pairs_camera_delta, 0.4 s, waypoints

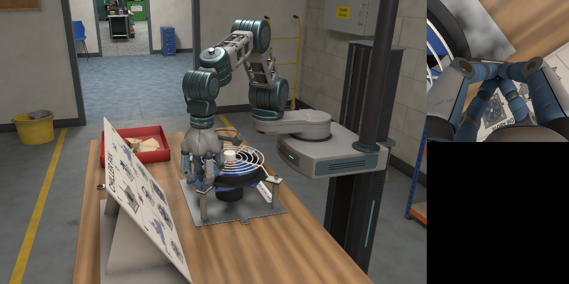R -28 106 995, 0 92 38, -93 14 -33, 6, tips 0 -12 158, 13 0 157, 0 12 157, -12 0 158. Base. Camera 597, -1 -92 -38

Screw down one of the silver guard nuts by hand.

position x=+0 y=+1 z=+0 rotation rx=+0.5 ry=+52.6 rz=+21.6 grip=-3 thumb thumb_x=+0 thumb_y=+1 thumb_z=-1 index index_x=-3 index_y=+0 index_z=-1 middle middle_x=+0 middle_y=-3 middle_z=-1 ring ring_x=+2 ring_y=+0 ring_z=-1 | base forward=+0 left=+0 turn_left=+0.0
